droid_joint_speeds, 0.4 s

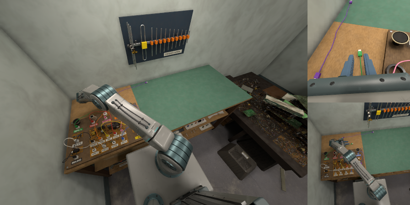R joints -35 68 4 58 -52 79 -51, 663 241 78, 28 -72 -64, -94 -35 -1, 23. Torso joints 520. Base. Camera -6 122 745, 58 -23 -78, -37 -93 0

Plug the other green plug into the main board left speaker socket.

[0.01, 0.03, -0.02, 0.01, -0.02, -0.03, 0.02, 0.79, 0.000, 0.000, 0.000, 0.000]
